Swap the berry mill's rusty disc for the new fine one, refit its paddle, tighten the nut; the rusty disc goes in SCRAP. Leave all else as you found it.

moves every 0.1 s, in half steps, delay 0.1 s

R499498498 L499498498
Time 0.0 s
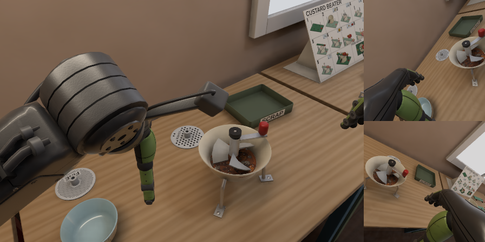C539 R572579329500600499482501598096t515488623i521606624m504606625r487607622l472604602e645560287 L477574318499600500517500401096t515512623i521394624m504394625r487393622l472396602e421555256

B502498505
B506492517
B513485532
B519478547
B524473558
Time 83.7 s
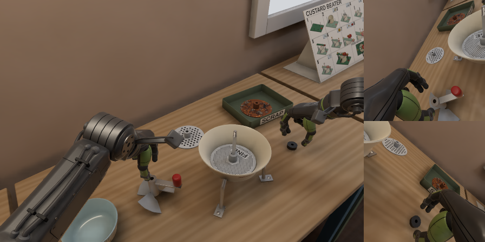C539 R571631391500600500444500583047t515516624i524578626m506578626r490540566l479539560e653571338 L469612351500600500493500400042t514482624i523425625m506425625r490460566l478461559e436574257

L499548498t500496500i500504500m500504500
L499542498500496500500t500496500i500504500m500504500
L499530498i500504500m500504500
L499520498t500497500i500504500m500504500
L499508498t500497500i500504500m500504500
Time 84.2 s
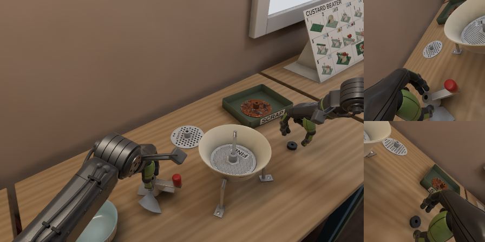C539 R571631391500600500444500583047t515516624i524578626m506578626r490540566l479539560e653571338 L469624351500600500497500400029t515476624i523432625m506432625r490460566l478461559e436578257

Lt500497500i500504500m500504500
Lt500497500i500504500m500504500
Lt500496500i500504500m500499500
Li500504500
Lt500496500i500504500
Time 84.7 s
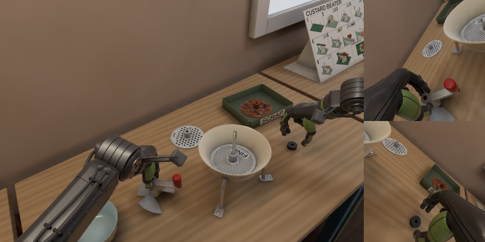C539 R571631391500600500444500583047t515516624i524578626m506578626r490540566l479539560e653571338 L468625351500600500497500400020t515471624i523438625m506436625r490460566l478461559e436579257

Lt500498500i500501500m500502500
L498492496500498500500t501494499i500502499m500505499r500499498l501500498
L501480497500496500500t501493498i499503499r500500497
L504456498502492499500t501492498i499505499m500505499r500500497l501500497
L506430499502490499500t500491498i499505499r500500497
L511410500501490497500t500490497i499506498m500506498r500500497l501500498
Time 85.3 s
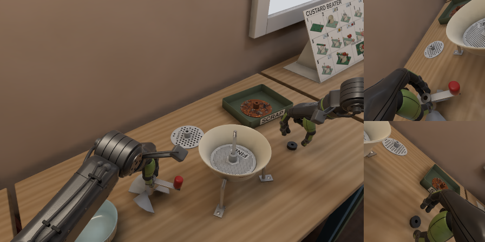C539 R571631391500600500444500583047t515516624i524578626m506578626r490540566l479539560e653571338 L469620351500600500500500400016t516469624i523439626m506437625r490460563l479461557e436577257

L515398500501488497500t501488497i499506498r500500497l501500498e508446514
L518394501501488497500t501486496i499507498m500507497r500500497l500500498e514438516
L521394502500490496500t501484495i499507497m500508497l500500498
L527400501498488496500i499508497r500499497l500500498
L537400505500488496500l500499498
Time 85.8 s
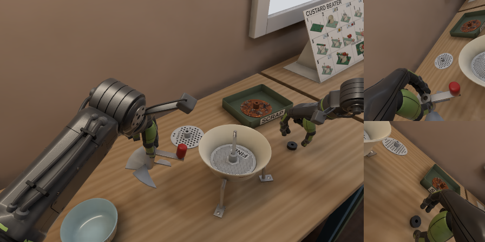C539 R571632391500600500444500583047t515516624i524578626m506578626r490540566l479539560e653571338 L473594352503600501511500401015t515469624i523440625m506437625r490460559l479461554e439563261

L554416508500488496500
L568430511501488497500
L583442513503490497500t502484495r499499499l500499499e549454540
L590452514502490495500e556456541
L594468515500488496500
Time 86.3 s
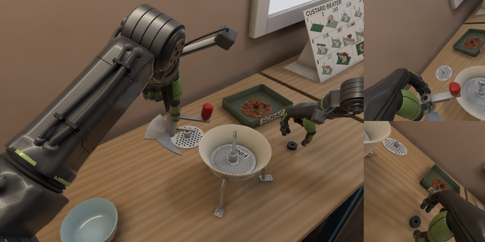C539 R571631391500600500444500583047t515516624i524578626m506578626r490540566l479539560e653571338 L489573355506600502522501402015t515469624i524440625m507437625r490459557l478459552e450550270

L597484516501488497500r500498499l500499500
L595496516503488497500
L587506513503488497500
L561524508501488497500
L535538504501490497500
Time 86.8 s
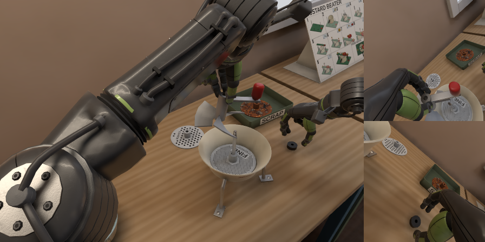C539 R571631391500600500444500583047t515516624i524578626m506578626r490540566l479539560e653571338 L513569360509600504532501405015t516469624i524440625m507438625r490457556l478458551e467544282

L513538501501492497500e507510510
L503526497
L498512496500498500500
hold
hold
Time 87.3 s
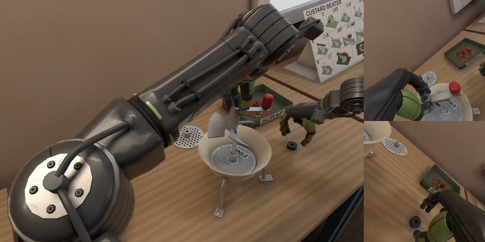C539 R571631391500600500444500583047t515516624i524578626m506578626r490540566l479539560e653571338 L520578361510599505539500408015t516469624i524440625m507438625r490457556l478458551e469546284

hold
L497498497502500495500
L495500498504500489500
L493500499505500487500
L493498499503500488500
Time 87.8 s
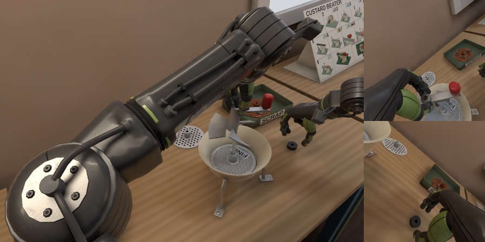C539 R571631391500600500444500583047t515516624i524578626m506578626r490540566l479539560e653571338 L520579361512599505539500408015t516469624i524440625m507438625r490457556l478458551e467547284

L497498497501500493500
L499496498501500497500
L501496497
hold
hold
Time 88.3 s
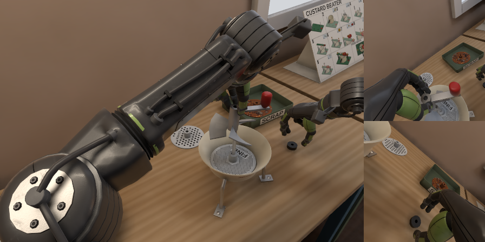C539 R571631391500600500444500583047t515516624i524578626m506578626r490540566l479539560e653571338 L520579362519598507539499408015t516469624i524440625m507438625r490457556l478458551e465549283

hold
hold
L497498497
hold
hold
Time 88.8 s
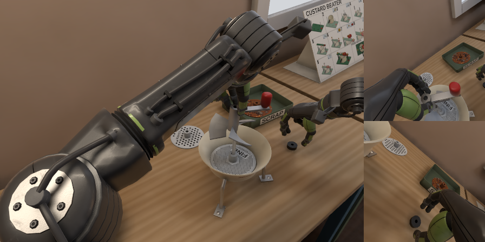C539 R571631391500600500444500583047t515516624i524578626m506578626r490540566l479539560e653571338 L520579362519598507539499408015t516469624i524440625m507438625r490457556l478458551e465549283

hold
L500496496504500494500
L502494495507500490500
L500494496508500488500
L500494496508500488500
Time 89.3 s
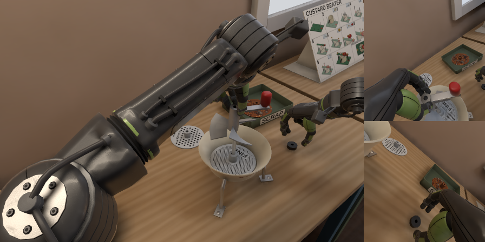C539 R571631391500600500444500583047t515516624i524578626m506578626r490540566l479539560e653571338 L520579361523597510539500408015t516469624i524440625m507438625r490457556l478458551e463551282

hold
L500496496
hold
hold
L499500498502500499500
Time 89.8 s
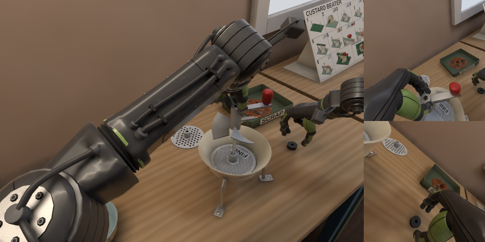C539 R571631391500600500444500583047t515516624i524578626m506578626r490540566l479539560e653571338 L520578361528595513539501408015t516469624i524440625m507438625r490457556l478458551e461552281

L499504498
L498512496503500501500
L498518496
L499526498i499506498
L499534498
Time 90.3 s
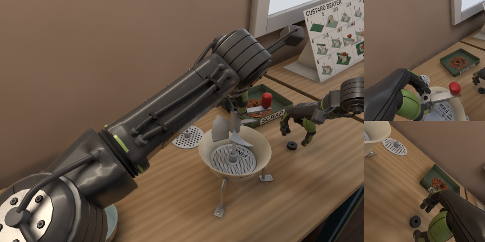C539 R571631391500600500444500583047t515516624i524578626m506578626r490540566l479539560e653571338 L520581361528595514539502408015t516469624i524440625m507438625r490457556l478458551e460554281

L498550496e494520501
L498562496
L499560498
L499550498
L498532496501498502500
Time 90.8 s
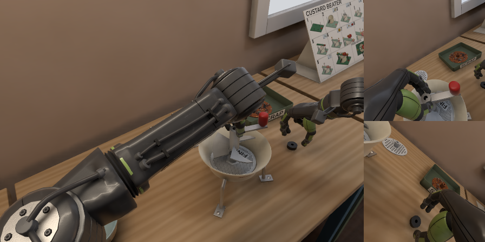C539 R571631391500600500444500583047t515516624i524578626m506578626r490540566l479539560e653571338 L520595361528595514539502408015t516469624i524440625m507438625r490457556l478458551e458561281

L499514498
hold
hold
R499514498t500505500i500495500m501494500
R500528500
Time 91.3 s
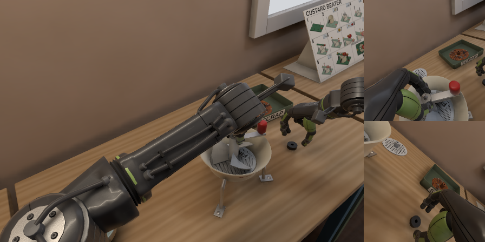C539 R571631391500600500444500583047t515516624i524578626m506578626r490540566l479539560e653571338 L520601361527595515540503408015t516469624i524440625m507438625r490457556l478458551e458564282

R500532500t500505500i500494500m500494500
R502528499t500504500i500494500m500494500
R501520497t500504500i500494500m500494500
R499512498t500504500i500494500m500494500
Rt500504500i500494500m500494500
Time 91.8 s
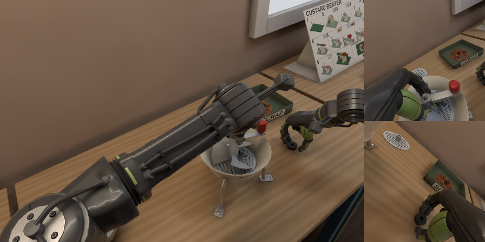C539 R571639391500600500444500583031t515523624i524569626m506568626r490540566l479539560e652572339 L520601361527595515540503408015t517469624i524440625m507438625r490457556l478458551e458564282

R499500498t500504500i500494500m500494500
Rt500500499i500494500m500498499
Rt500503499i499498499m500498498
Rt501509498i499498499m500496498r500500498l500500499
Rt501513498i499497499m500495499r500500497l500500497
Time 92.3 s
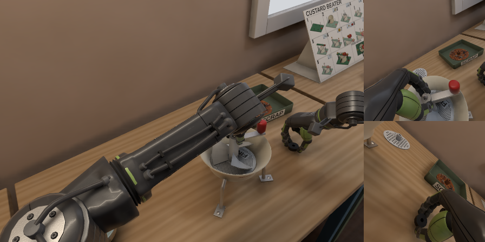C539 R571640391500600500444500583024t515523624i524562626m506563625r490540566l479539560e652572339 L520601361527595515540503408015t517469624i524440625m507438625r490457556l478458551e458564282

R499496498t501510498i499497499m500496499r500500497 Lt499487496i499505499m499505498
R499490498500498500500r500500497l501500497 L499500498500504500500t500496499i500502500m500502500
R499482498500492500500i499496498r500500497 L497498499500506500500t500501500i500499500m500499500
R494462496500486500500m499495498r500500497l501501498 L497486497t500503500i500497500m500497500
R488440492500482500500r500500497l500500498 L498468496t500504500i500494500m500495500
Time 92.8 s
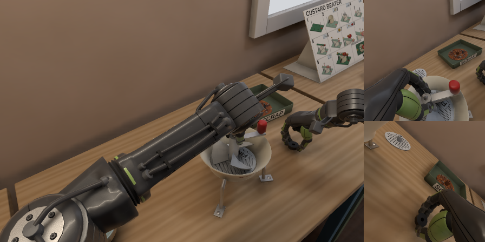C539 R571638391500600500442500582023t515526624i524563625m507564626r490540562l479539556e653572339 L520601361527595514538503407017t517471624i524440625m507438625r490457556l478458551e457564282

R477422484500480500500l500500498 L500442496t499511500i500487500m500489500r500502504l501502503
R467412475500480500500t501509498r500501497l500500498 L497428493t499509500l500501503e507460497
R461410472500480500500t500510498l500501498e487474510 L478434481499502503500t499505500r500502507l500501504e493460484
R457408473500480500500 L457452467498502505500t499501500
R455408472500478500500i500495499m500495498r499501499l500501499 L435474453495500509500r500500504
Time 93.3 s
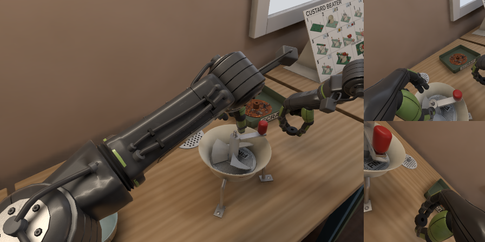C539 R565621387500600500429500571022t515526624i524563625m506563625r490541558l479540553e652568339 L519588361527595514537503407039t516481625i524427625m506427625r490459559l478459554e457556280

R455410472500478500500l500501499 L420490444494500511500r500500502l500500502
R456408471500480500500r500501499 L414496440494500511500r500500502
R456410471500480500500 L415496437494500511500r500500502e452494436
R453420469500480500500t501511498m500494498r500501499 L415494437493500514500l501500501e456490432
R444434464500478500500e457456517 L415494437493500514500
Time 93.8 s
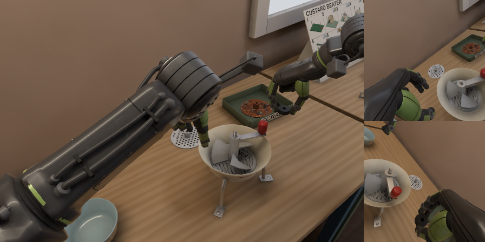C539 R552594380500600500416500554022t515526624i524563625m506563625r490542556l478541551e644559344 L496584345517598509537502407040t515481625i524426625m506426625r490460565l478460557e444554264

R433458458500478500500t501512497e451458518 L413496438492500512500
R421480452500480500500i499495499e444466521 L413496438492500512500l500501501
R414494446500480500500e438474523 L414498440492500512500
R415498448500480500500e436478522 L420496444494500511500
R429510455501480502500e444484516 L438496455495500509500l501500501
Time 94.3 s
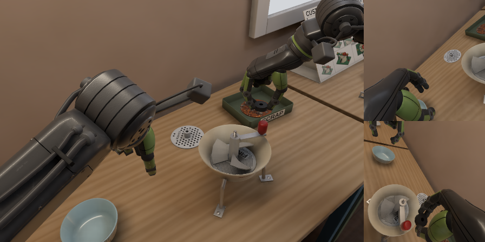C539 R535584370500600500407500537022t515526624i524563625m506563626r490543556l478541551e629549350 L474583330506600503537501407040t515481625i524426625m506426625r490460566l478460558e434555245

R448520467501480502500 L460498470496500506500
R474522481500486500500 L482498484
R492522493498490501500
hold
R502502499
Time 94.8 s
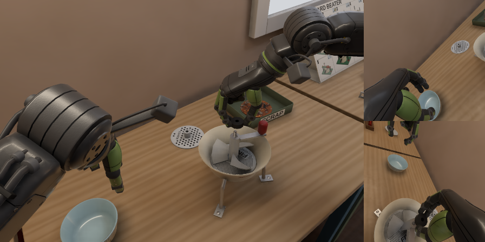C539 R520588361501600500402501521022t515526624i524563625m506563626r490543556l478541551e620548353 L461583322500600500537500407040t515481625i524426625m506426625r490460566l479460559e431556236

hold
hold
R502498499
L502498499
R503498501 L504498500
R503498501
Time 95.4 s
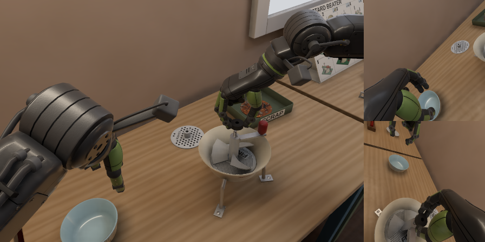C539 R521590361500600500402500520022t515526624i524563625m506563626r490543556l478541551e620548353 L462583322500600500537500407040t515481625i524426625m506426625r490460566l479460559e431556236

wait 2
R501498497
hold
R499500498503500501500
R499502498
R499506498501500502500
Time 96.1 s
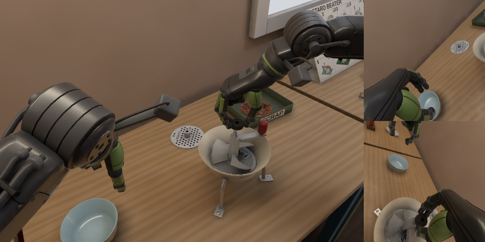C539 R521590361500600501402499520022t515526624i524563625m506563626r490543556l478541551e620548353 L462583322500600500537500407040t515481625i524426625m506426625r490460566l479460559e431556237

R497510499
R499510498
R499510498
R502508499
R501504497
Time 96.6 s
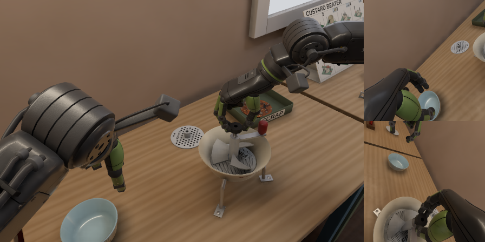C539 R520593361499600501402499520022t515526624i524563625m506563626r490543556l478541551e620550354 L462583322500600500537500407040t515481625i524426625m506426625r490460566l479460559e431556237

hold
hold
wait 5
R499500498501500502500t502515496i498492498m500492497
R499504498t502517495i498492497m500491496
R501508497t502518495i498491497m499490496
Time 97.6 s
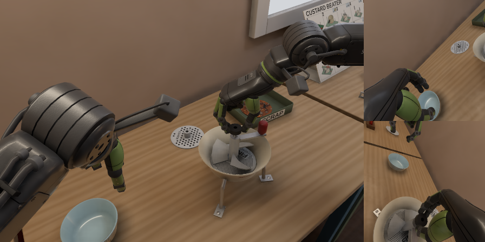C539 R520593361498600501402498520022t515526624i524563626m506563626r490543556l478541551e620550354 L462583322500600500537500407040t515481625i524426625m506426625r490460566l479460559e431556237

R501508497498506501500
R501502497498534501500
R503498497500564500500
R502498495500580500500e474454490
R502498495500588500500
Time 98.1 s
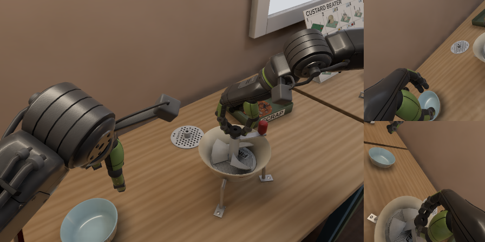C539 R520595361498600501414498550021t514527624i523563625m506563626r490543556l478541551e620548353 L462583322500600500537500407040t515481625i524426625m506426625r490460566l479460559e431556237

R502498495500594500500
R502496495500598500500
R500496496500602500500e403450484
R499496494500602500500
R499496494500602500500
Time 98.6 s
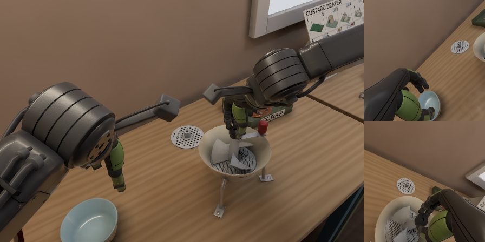C539 R520595361499600502478498598021t514527624i523563625m506564626r490543556l478541551e601535350 L462583322500600500537500407040t515481625i524426625m506426625r490460566l479460559e431556237

R499496494497602499500e401484479
R498496495497602499500e404478467
R498496495500602500500e412486465
R498496495500602500500
R498496495498602501500
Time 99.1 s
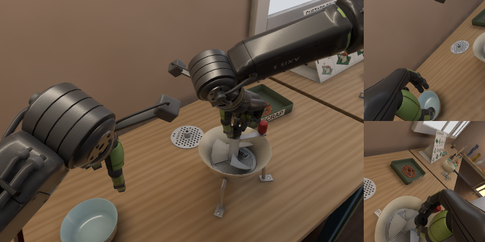C539 R520595361502600502575497567021t514528624i524563626m506564626r490543556l478541551e576529343 L462583322500600500537500407040t515481625i524426625m506426625r490460566l479460559e431556237

R498496495496602502500e447526493
R498496495496602502500t502515496i499489497m500488496e451514485
R498496495499586503500e461502480
R498496495501546502500
R498496495499514503500
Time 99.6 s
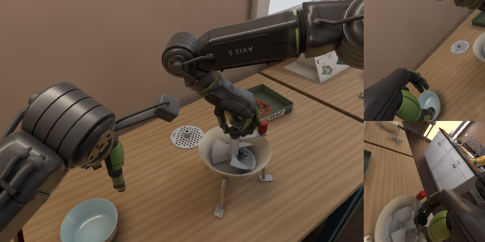C539 R520595361503600501599497486021t515528624i525563626m506564626r490543556l478541551e563533340 L462583322500600500537500407040t515481625i524426625m506426625r490460566l479460559e431556237

hold
hold
R497496497498496501500t500510498i498494498m500493497
R495496498498492501500t500502500i500499500m500499500
R497496497498478501500t500498500i500502500m500502500
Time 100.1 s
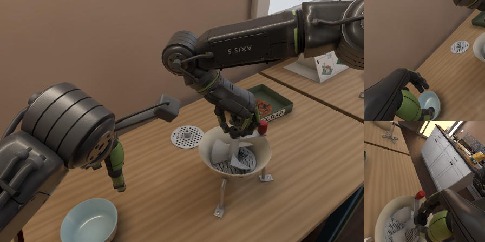C539 R520595361503600500599497486022t516527624i524564626m506564626r490543556l478541551e562533340 L462583322500600500537500407040t515481625i524426625m506426625r490460566l479460559e431556237

R497498497499460503500t500496500i500503500m500503500
R499498498501430502500t499494500i500506499m500506499r500499501l500499501e520472491
R502498499500404500500t499497500i499505499r500497503l501498503
R504498498499392498500t499500500m500504499r500498506l500498505
R504498498500390500500t500501500i499500500m500500499e565468504
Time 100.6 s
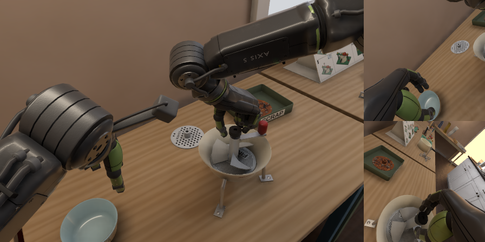C539 R520595361502600501593498536034t515522624i525571625m506571626r490541557l478540552e567528339 L462583322501600500537500407040t515481625i524426625m506426625r490460566l479460559e431556237

R505498498500392500500r500500503l500500502
R505496498502392499500i500498500m500498500r500500502l501500502
R504498498502392499500r500500502
R504500498500392500500r500500502e604516526
R506498499500392500500r500500502l500500502
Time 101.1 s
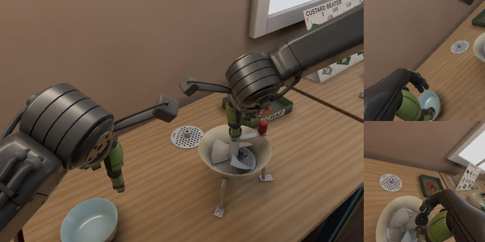C539 R520595361500600502505498600032t515523624i524570625m506570625r490540563l479539557e589524342 L462583322500600500537500407040t515481625i524426625m506426625r490460566l479460559e431556237

R506498499502392499500r500500502
R504500498502400499500r500500502e593552522
R504500500500408500500
R503498501500414500500
R503500501500418500500
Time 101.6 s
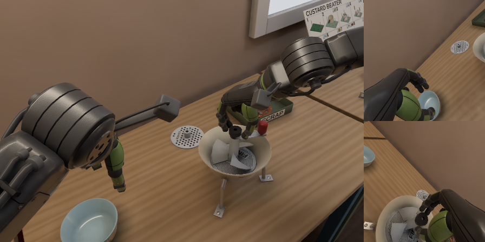C539 R521595361499600502421498562032t515523624i524570625m506570625r490540566l478539559e615535348 L462583322500600500537500407040t515481625i524426625m506426625r490460566l479460559e431556237

R503500501500424500500
R503498501500450500500e512544517
R502498499501480502500
hold
hold
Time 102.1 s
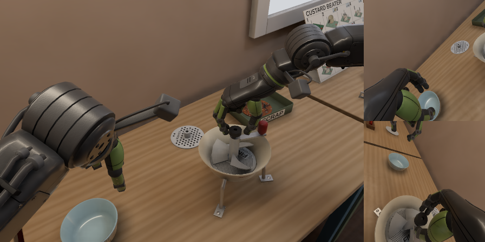C539 R521595361497600501402497520032t515523624i524570625m506570625r490540566l478539559e622547352 L462583322500600500537500407040t515481625i524426625m506426625r490460566l479460559e431556237

hold
hold
R499500498499500498500
R501500497
hold
R502498499
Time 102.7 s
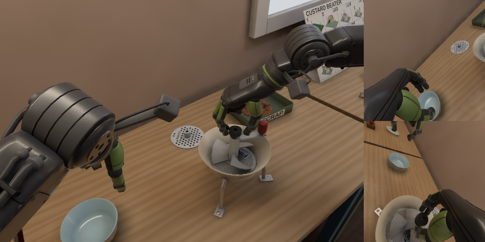C539 R521595361498600500402498520032t515523624i524570625m506570625r490540566l478539559e621547352 L462583322500600500537500407040t515481625i524426625m506426625r490460566l479460559e431556237

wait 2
R500498500500502500500t500510500i500490500m500490500
R500498500500506500500t500504499i500498499m500498499
R499498498500520500500t501513497i499494499m500494498r500501498l500500499
R501498497500538500500t502522492i498491496m500490495r500500497l501500497
R501496497500558500500t503528490i498487496m499486495r500500497
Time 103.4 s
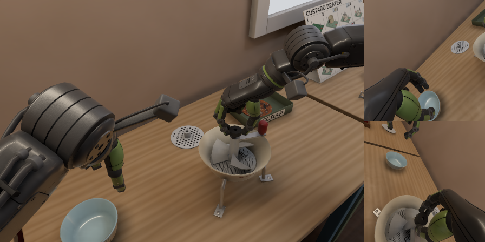C539 R521596361498600500404498527023t515528624i524566625m506567625r490540566l478539559e621546352 L462583322500600500537500407040t515481625i524426625m506426625r490460566l479460559e431556237

R499496498500574500500t503526490r500500497l501501497
R499496498500584500500t503527490i498485496m499485494r500500497e452464495
R499496498500596500500r500500497l500500498
R498496501499606503500r500500497l500500498
R498496501499610503500l500500498
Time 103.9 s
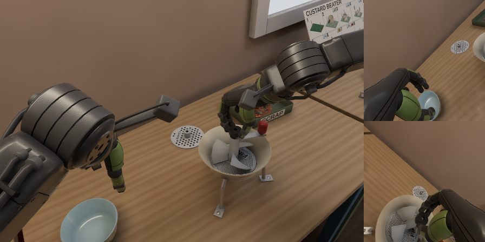C539 R521596361499600501437499578020t515530624i524565625m506566625r490540561l479540555e610536350 L462583322500600500537500407040t515481625i524426625m506426625r490460566l479460559e431556237

R500496500500610500500t503528489i498487496r500501497l500501498
R500496500500610500500e389466469
R500496500498612501500
R500496500498612501500r499501499l500501499
R500496500498610501500e417512482
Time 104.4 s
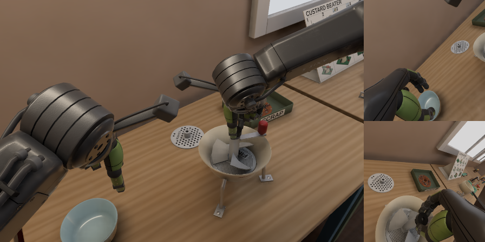C539 R520595361501600502545498589020t515530624i524564625m506566625r491541557l479541552e582528344 L462583322500600500537500407040t515481625i524426625m506426625r490460566l479460559e431556237

R500496500498610501500
R500496500498610501500r500501499
R500496500499610503500e449524490
R500496500499592503500e461506480
R499494498499550503500
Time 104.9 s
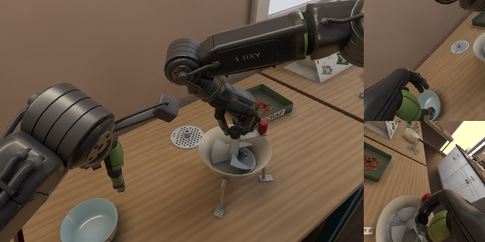C539 R520595362503600501600497506020t515530624i524564625m506566625r490542556l478542551e564533341 L462583322500600500537500407040t515481625i524426625m506426625r490460566l479460559e431556237

hold
hold
hold
R501496497499498503500t502517495i499492498m500491497
R501496497499492503500t500503500i500498500m500498500
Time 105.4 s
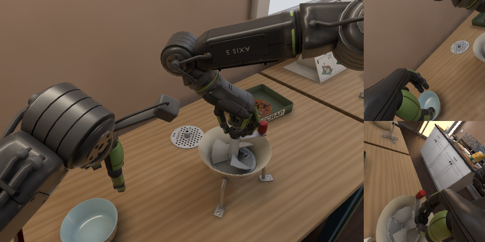C539 R520595362503600500599497484020t515530624i524565625m506566625r490542556l478542551e561534340 L462583322500600500537500407040t515481625i524426625m506426625r490460566l479460559e431556237

R501496497498478501500t500498500i500502500m500502500
R501498497498460501500t500497500i500503500m500504500
R502498499500430500500t499496499i500504499m500504499
R502498499500404500500e536464493
R504498498500394500500m499500500
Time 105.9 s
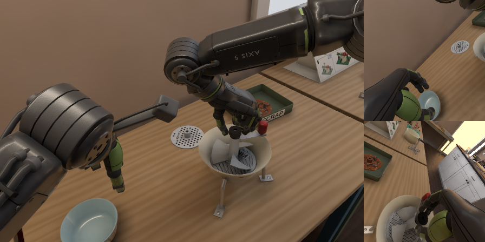C539 R520595361503600501596497527029t515526624i524569625m506570625r490542556l478542551e564530339 L462583322501600500537500407040t515481625i524426625m506426625r490460566l479460559e431556237

R505498498500392500500t500498500m500499500r500498503l500499503
R504498498500392500500r500498506
R504498498500392500500i499500500m501500500r500498506l501497504e586488516
R504500498502392499500r500500503l501499504
R505498498502392499500r500500502l501499504
